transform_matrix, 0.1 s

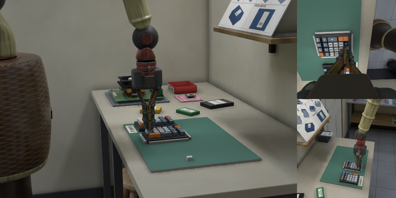R 507 -59 58, 0 0 -100, -100 5 0, 0. Base. Camera 131 -1502 483, 25 94 -23, 96 -26 -3
matrix: -0.049 -0.999 0.004 0.507 -0.999 0.049 0.000 -0.059 -0.001 -0.004 -1.000 0.058; gripper: 0.000
base: 0.000 0.000 0.000

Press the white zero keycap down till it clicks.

matrix: -0.048 -0.999 0.003 0.507 -0.999 0.048 0.002 -0.059 -0.003 -0.003 -1.000 0.058
